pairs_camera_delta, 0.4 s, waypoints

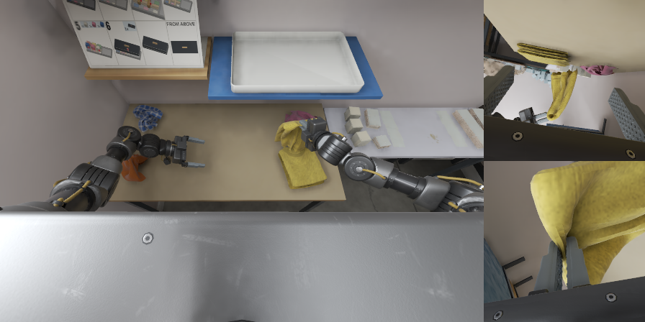R 242 -146 734, -20 -55 81, 12 81 57, 7. L -179 -34 824, 88 12 47, -10 -89 43, 110. Base. Head 0 64. Camera 1617, 0 -44 -90

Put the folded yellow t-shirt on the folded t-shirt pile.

R: position x=+35 y=-18 z=+12 rotation rx=+2.6 ry=-0.4 rz=+0.3 grip=-1 | L: position x=+0 y=+0 z=+0 | base forward=+0 left=+0 turn_left=+0.0 | head pan=+0.0 tilt=-0.1
